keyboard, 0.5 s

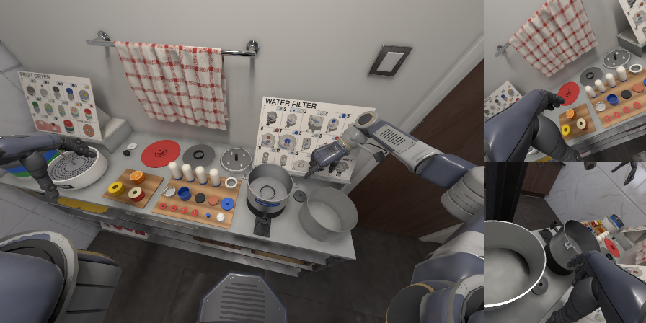R 304 539 387, -1 100 0, -97 -1 -26, 69, tips 15 -11 123, 15 103 124, 6 43 74, -10 41 66, -21 39 60. L -407 321 236, 0 100 0, -9 0 -100, 96, tips 15 12 123, 21 -106 124, 4 -106 125, -13 -107 122, -28 -104 102. Base. Head 5 50. Camera 1501, 0 77 64, 100 0 0

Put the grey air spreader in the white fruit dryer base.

R> a24 f62 s3 i1 q2 x23 thumb 0 11 1 index 0 -7 1
